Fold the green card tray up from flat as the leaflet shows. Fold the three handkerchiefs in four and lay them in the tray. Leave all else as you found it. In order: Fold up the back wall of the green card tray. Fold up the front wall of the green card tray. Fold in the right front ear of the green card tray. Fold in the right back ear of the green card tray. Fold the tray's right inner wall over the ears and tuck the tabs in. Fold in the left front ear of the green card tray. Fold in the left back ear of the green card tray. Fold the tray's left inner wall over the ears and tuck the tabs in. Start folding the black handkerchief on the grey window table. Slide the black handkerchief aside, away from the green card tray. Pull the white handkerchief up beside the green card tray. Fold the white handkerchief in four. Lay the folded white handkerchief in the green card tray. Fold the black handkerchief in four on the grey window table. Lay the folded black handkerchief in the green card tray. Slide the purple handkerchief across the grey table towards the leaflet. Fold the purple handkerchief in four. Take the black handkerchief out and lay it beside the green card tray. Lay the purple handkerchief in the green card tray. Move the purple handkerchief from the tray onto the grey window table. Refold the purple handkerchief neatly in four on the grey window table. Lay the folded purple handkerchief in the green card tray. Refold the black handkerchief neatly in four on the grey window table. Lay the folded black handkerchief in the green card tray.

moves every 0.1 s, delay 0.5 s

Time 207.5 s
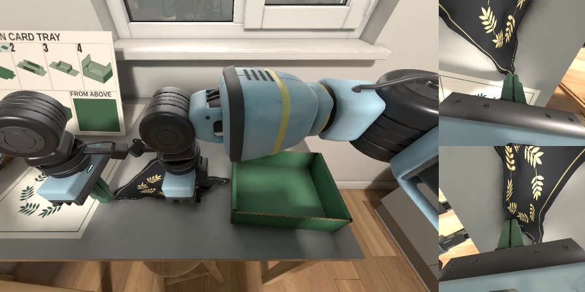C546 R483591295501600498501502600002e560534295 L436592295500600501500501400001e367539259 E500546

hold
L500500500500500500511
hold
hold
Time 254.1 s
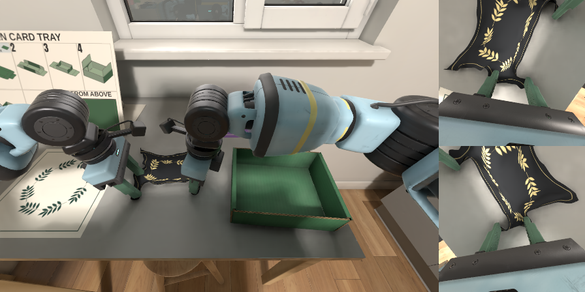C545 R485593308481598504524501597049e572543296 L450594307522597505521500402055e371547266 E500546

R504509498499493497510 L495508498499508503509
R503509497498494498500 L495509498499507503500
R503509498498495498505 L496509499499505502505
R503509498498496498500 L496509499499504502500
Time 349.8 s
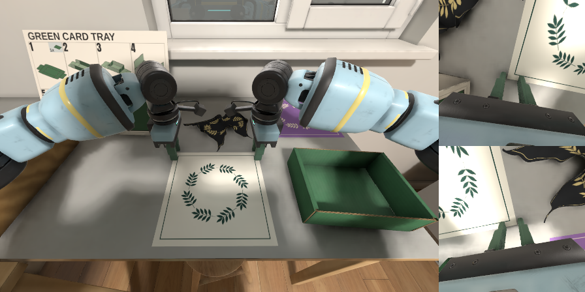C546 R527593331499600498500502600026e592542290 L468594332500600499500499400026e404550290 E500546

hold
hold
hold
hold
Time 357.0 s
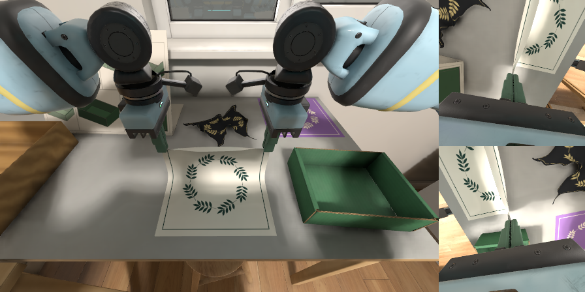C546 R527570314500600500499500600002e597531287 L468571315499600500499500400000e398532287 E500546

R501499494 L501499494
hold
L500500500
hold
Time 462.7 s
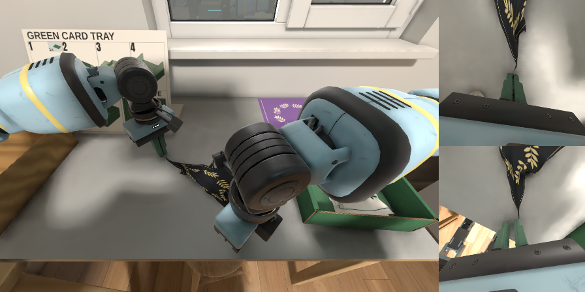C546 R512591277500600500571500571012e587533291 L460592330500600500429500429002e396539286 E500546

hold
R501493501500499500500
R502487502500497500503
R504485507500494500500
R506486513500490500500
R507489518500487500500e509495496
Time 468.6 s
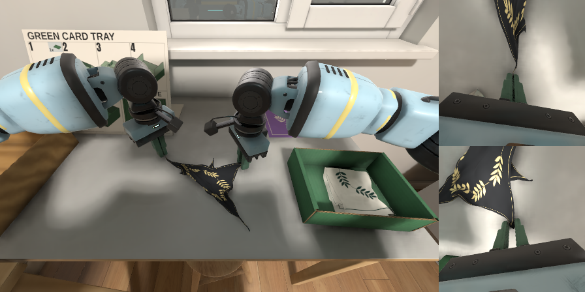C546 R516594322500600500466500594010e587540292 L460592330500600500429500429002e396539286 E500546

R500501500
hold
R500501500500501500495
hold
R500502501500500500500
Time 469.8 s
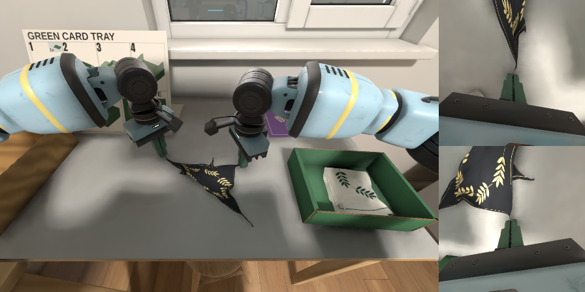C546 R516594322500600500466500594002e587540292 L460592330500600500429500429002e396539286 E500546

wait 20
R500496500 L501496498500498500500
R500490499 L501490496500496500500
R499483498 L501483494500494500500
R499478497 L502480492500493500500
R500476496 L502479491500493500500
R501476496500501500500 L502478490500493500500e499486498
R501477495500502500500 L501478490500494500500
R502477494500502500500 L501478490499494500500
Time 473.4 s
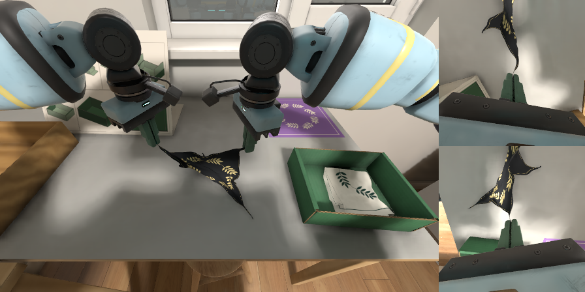C546 R517572317500600500470500595002e588529290 L461572321499600500447500415002e394528284 E500546

R503477492500503500500e502476492 L502478490500495500500e501488497
R503478492500503500500e502480493 L502479490500496500500e501490497
R503478492500502500500 L502478490500495500500e501487496
R503478492500502500500 L502478490500495500500
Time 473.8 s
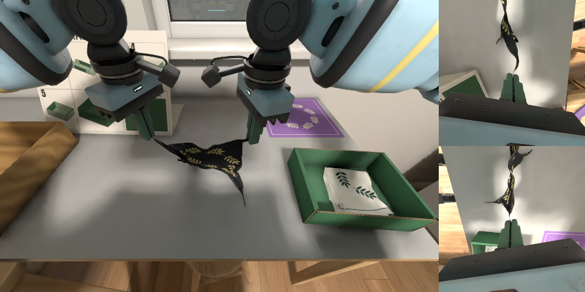C546 R518562314500600500473500596002e589525289 L462562317499600501455500411002e394524283 E500546

R502478492500503500500 L503479490500496500500
R502477493500503500500 L503479490500496500500
R502478492499503500500 L502479490500495500500
R502479492 L502479490499495500500
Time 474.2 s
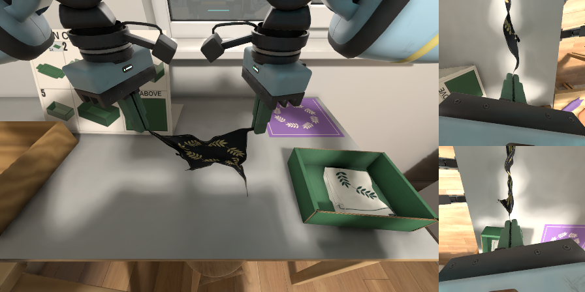C546 R519552311500600500477500597002e590516286 L463553312500600500462500408002e395518281 E500546

R502483494500502500500 L502483492499496500500
R502488496 L502488494
R501493498 L500494497500499500500
hold
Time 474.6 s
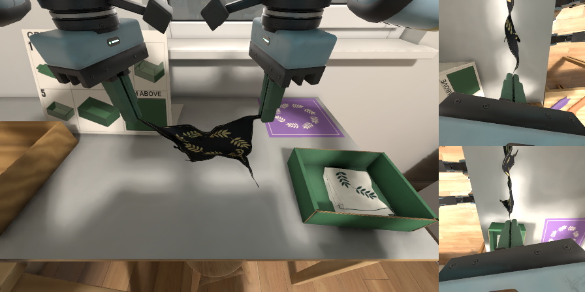C546 R520542307500600500480500598002e590511284 L463544308499600500468500405002e396513280 E500546

hold
hold
hold
hold
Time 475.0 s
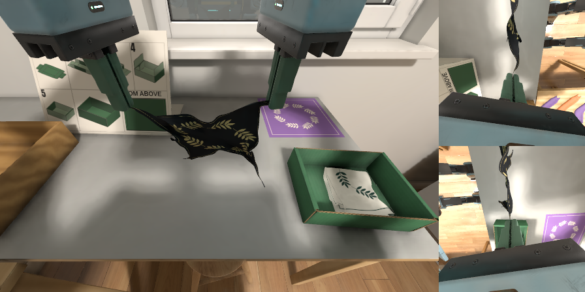C546 R521535304500600500483500599002e589507283 L464536304499600500474500404002e397509279 E500546

hold
hold
hold
hold
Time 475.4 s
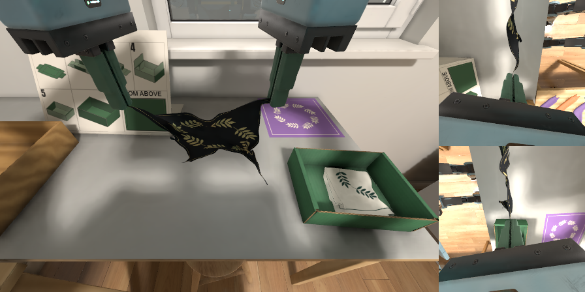C546 R521534304500600500483500599002e589507283 L464536304499600500474500403002e397509279 E500546

hold
hold
hold
hold
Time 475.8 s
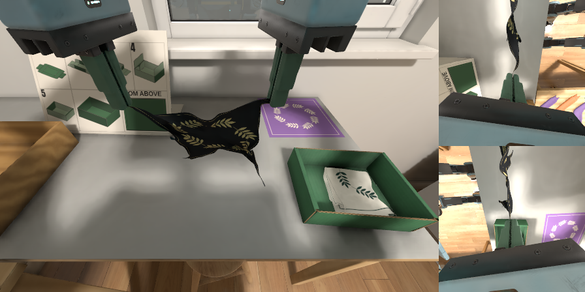C546 R521534304500600500483500599002e589507283 L464536304499600500474500403002e397509279 E500546

hold
hold
hold
hold
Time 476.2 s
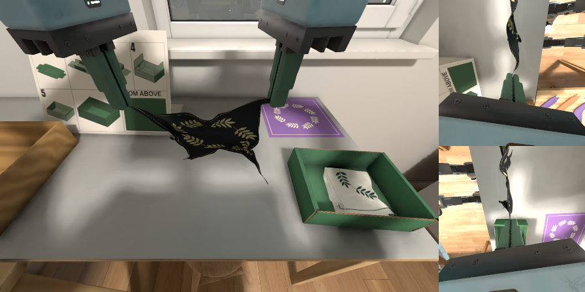C546 R521534304500600500483500599002e589507283 L464536304499600500474500403002e397509279 E500546

hold
hold
hold
hold
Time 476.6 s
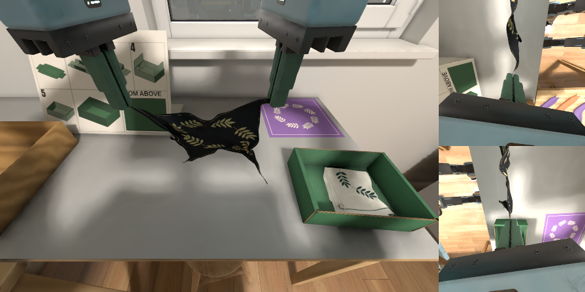C546 R521534304500600500483500599002e589507283 L464536304499600500474500403002e397509279 E500546

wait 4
R499505501 L499504502500499500500
R498510504500501500500e499501501 L498510504
R496516507 L496516507500498500500
R495519509500502500500 L495519509500497500500e494508500
R495521510 L495520510500497500500e494508500
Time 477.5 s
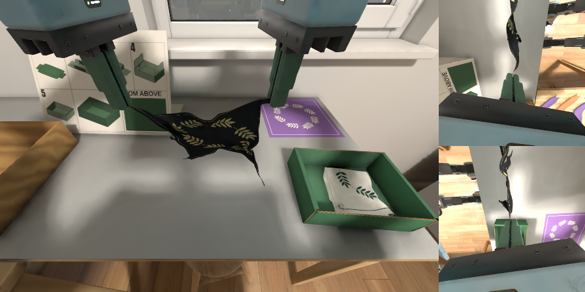C546 R521534304500600500483500599002e589507283 L464536304499600500474500403002e397509279 E500546

R496520511 L496520511501498500500e496508501
R497520512500501500500 L497520513501498500500
R498520513501502500500 L496520513500498500500
R498520513 L497520513500498500500
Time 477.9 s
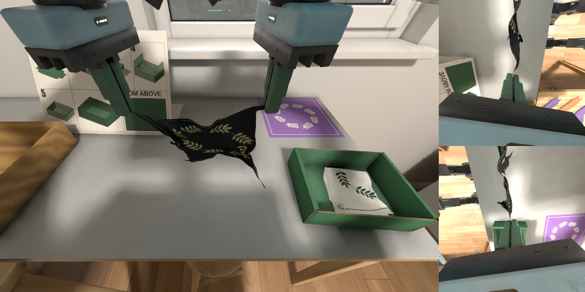C546 R519539306500600499484501599002e589508283 L463541306499600500476500403002e396511279 E500546

R497520513500501500500 L497520513500498500500
R497519512500501500500 L498520513500498500500
R498519512500502500500 L498520513500498500500
R499520512e498508503 L498520512501498500500
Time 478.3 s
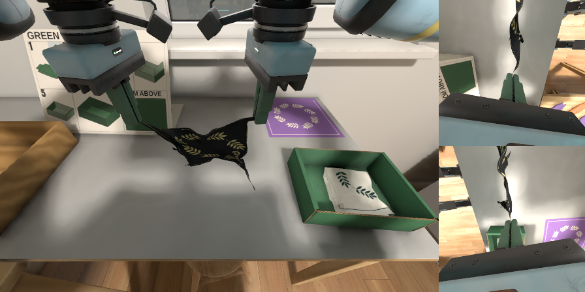C546 R518548311500600499486501599002e588513286 L461549311499600500480500402002e394515280 E500546

R499521512e497507503 L498520512501498500500
R499521512501501500500 L498521512500498500500
R499521512 L499520512500498500500
R499520512500501500500 L499521512500498500500e502507503
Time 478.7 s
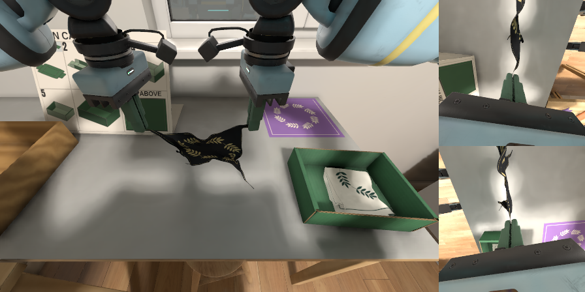C546 R517556317500600500488500599002e587517288 L460558317500600500482500402002e394520281 E500546

R500520511500501500500 L499520511500498500500
R500521511500501500500 L499521512500497500500
R499521511500501500500 L499520512
R499520512500502500500 L499520513501498500500
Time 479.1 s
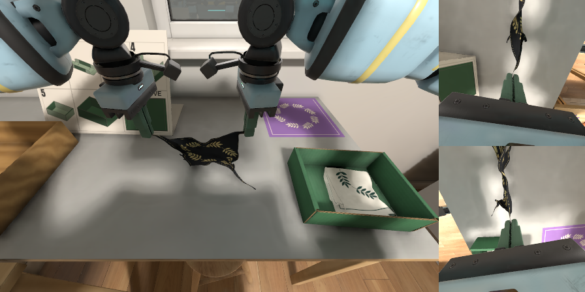C546 R516565322500600500490500599002e585521290 L460567322500600500485500401002e394524283 E500546

R500520513 L499520512501497500500
R501520513501502500500 L499520513500497500500
R501520513501502500500 L499520513500497500500
R500519513500502500500e494507502 L499519513500497500500
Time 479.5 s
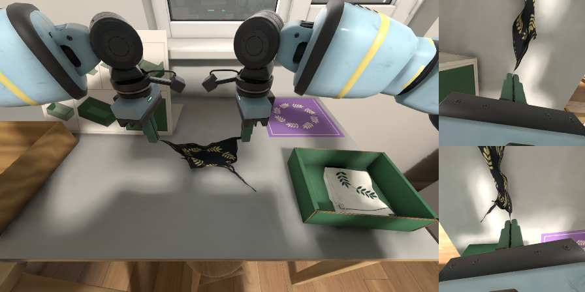C546 R516573327500600500491500600002e584526291 L459575327500600500488500401002e395528284 E500546

R500519513500502500500 L499519513500497500500
R500515511500502500500 L500515511501498500500
R501510508500502500500 L500511508501498500500
R500505504 L500504505
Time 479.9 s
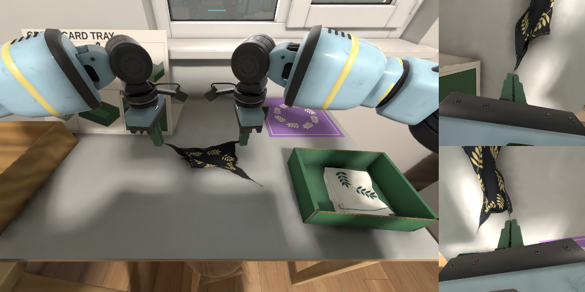C546 R516583333500600500494500600002e582531293 L459585333500600500492500400002e397533286 E500546

hold
L500500500
hold
R500499500 L500499499
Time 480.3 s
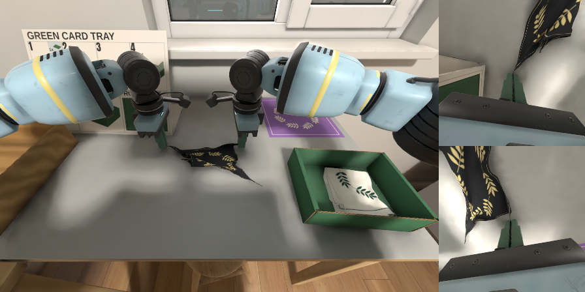C546 R516591338500600500496500600002e579535293 L459592338500600500496500400002e400537288 E500546

R500495497 L500495497
R501489494500499500500 L501490494500501500500e497492498
R501483490500498500500 L501483490500502500500e496488497
R501479487 L501478487499502500500
R500476487500498500500 L501476486499502500500
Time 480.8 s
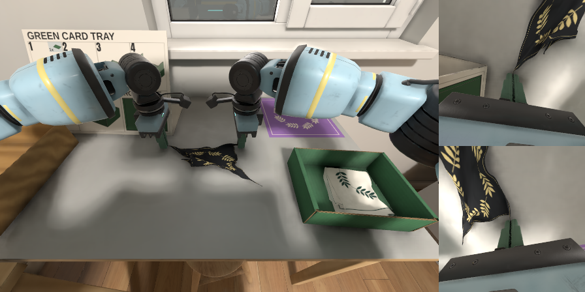C546 R516592339500600500497500600002e579536294 L459593339500600501497501400002e400537288 E500546

R500478486 L501478485499502500500
R501478486499498500500 L501478486500502500500
R501477485e506485496 L501478485
R501479484 L502479483
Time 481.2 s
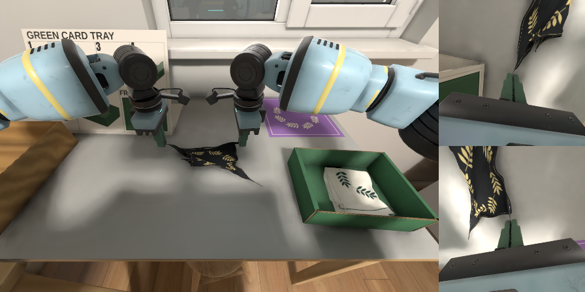C546 R516586335500600500495500600002e580534293 L459587335500600501495501400002e399535287 E500546

R501479483500500500500 L502479483
R502479482 L502479483
R502479482 L502479483e497487495
R502479482 L503479482e496486494
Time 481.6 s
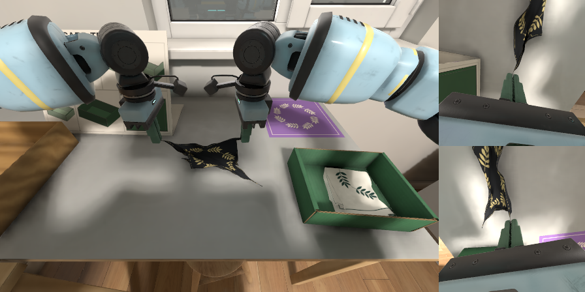C546 R517576329500600500492500600002e583529292 L460577329500600500492500400002e396530285 E500546

R502479482 L502479481
R501480483 L502480482
R501480483 L502480482
R502479482 L502480482
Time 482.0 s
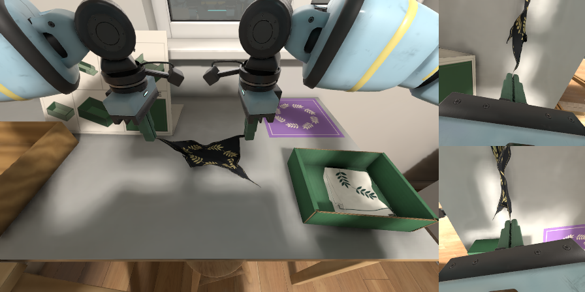C546 R517567322500600500492500600002e586524290 L460569322500600500492500400002e394526283 E500546

R502480482e504487494 L503480482
R502482482e504488494 L503482481499500500500
R502483481e504489494 L502483481
R502486479e506491494 L502486479
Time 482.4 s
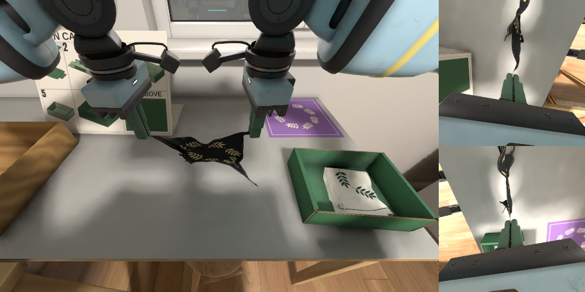C546 R518558314500600500492500600002e589519288 L461560314499600501492501400002e393521281 E500546

R502489477e507492494 L503489477
R502493475e506494495 L504493475
R503496475e507495495 L503496475
R503499478e506497496 L503499478
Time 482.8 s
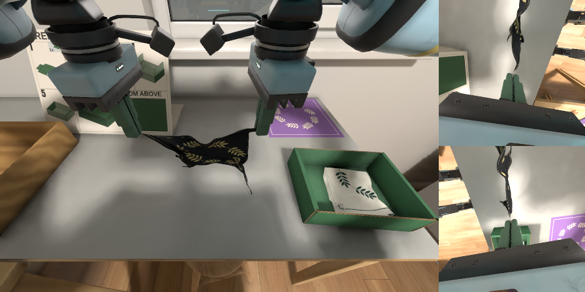C546 R519550306500600500492500600002e590514286 L462551306500600500492500400002e392517279 E500546

R502502482e504498497 L502502482
R500508489 L501508490
R499513497 L500513497
R499518505 L499519504e495507500
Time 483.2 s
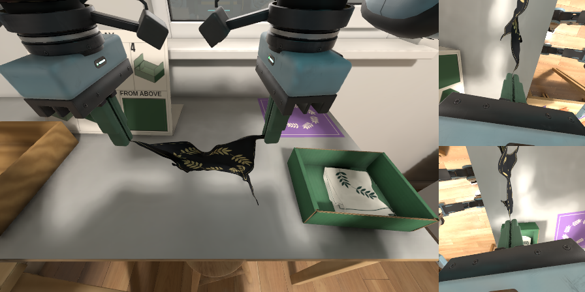C546 R520546296500600500492500600002e593510283 L463547296499600501492500400002e391513277 E500546

R498521509 L498521509
R498519509 L498519509
R499514507 L498514507
R500507504 L499507504
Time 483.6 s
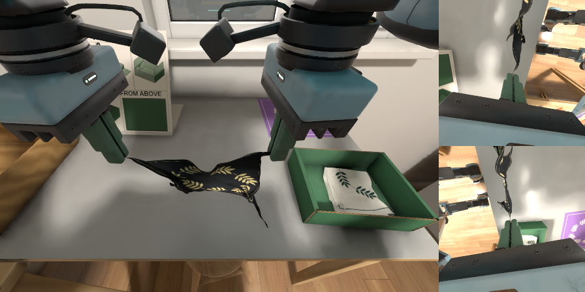C546 R520548289500600500492500600002e595510282 L463549289499600500492500400002e390513276 E500546

hold
hold
hold
hold
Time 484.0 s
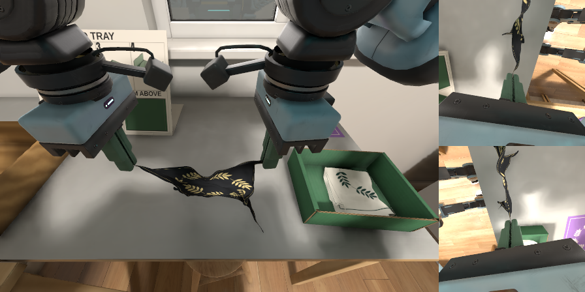C546 R520555292500600499492501600002e595514284 L463557292500600500492500400002e389516277 E500546

hold
hold
hold
hold
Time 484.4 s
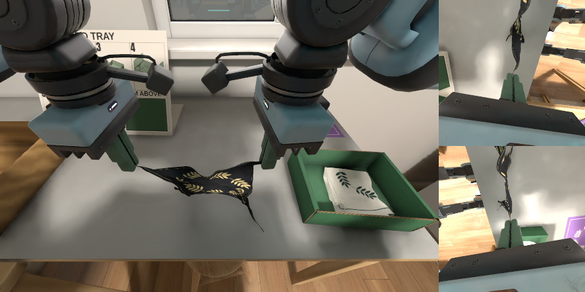C546 R520557293500600500492500600002e595515284 L463558293500600500492500400002e388518277 E500546

hold
hold
hold
hold
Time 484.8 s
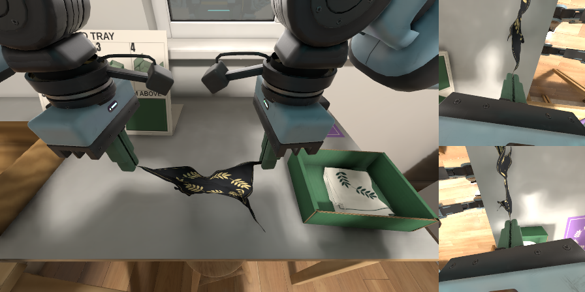C546 R520557293500600500492500600002e595515284 L463558293500600500492500400002e388518277 E500546

hold
hold
hold
hold
